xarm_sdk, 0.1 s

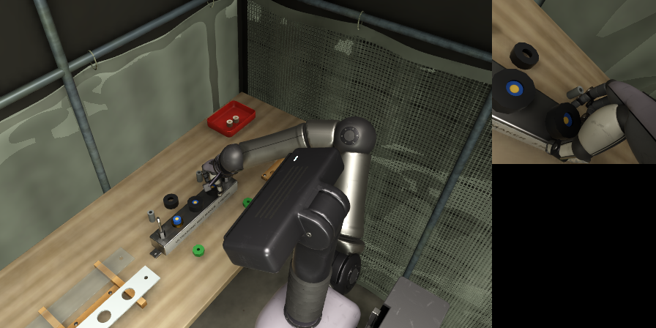R 490 -240 65, -1 1 -100, 96 -27 -1, 35, tips 13 6 104, 13 72 105, 5 37 62, -8 34 55. Base. Camera -101 347 977, 44 -55 -71, -79 -62 -1
arm.set_servo_cartesian([489.7, -239.7, 64.6, -179.3, -0.3, 74.3])
arm.set_gripper_position(374)
arm.move_thumb(12.6, 6.4, 104.3)
arm.move_index(12.7, 72.1, 105.4)
arm.move_middle(5.0, 36.7, 62.1)
arm.move_ring(-8.4, 34.1, 55.1)
base.move(0.0, 0.0, 0.0)

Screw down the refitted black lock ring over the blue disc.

arm.set_servo_cartesian([490.8, -239.3, 64.0, -180.0, -0.3, 107.2])
arm.set_gripper_position(375)
arm.move_thumb(12.5, 6.7, 104.3)
arm.move_index(13.4, 72.4, 105.3)
arm.move_middle(5.1, 36.8, 62.3)
arm.move_ring(-8.5, 34.2, 55.3)
base.move(0.0, 0.1, 0.0)
